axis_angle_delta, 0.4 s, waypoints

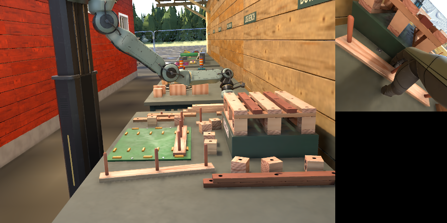R 669 254 20, 0 0 -100, 29 -96 0, 80, tips 20 7 149, 27 106 150, 6 106 150, -16 106 146. Base. Camera 828 -1412 459, -30 93 -22, 95 29 -5

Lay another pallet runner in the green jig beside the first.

position: 0.0 0.0 0.0; gripper: 5.9; thumb: 0.0 1.2 0.0; index: 0.0 -1.1 0.0; middle: 0.0 -1.2 0.0; ring: 0.0 -1.2 0.0
base: 0.0 0.0 0.0
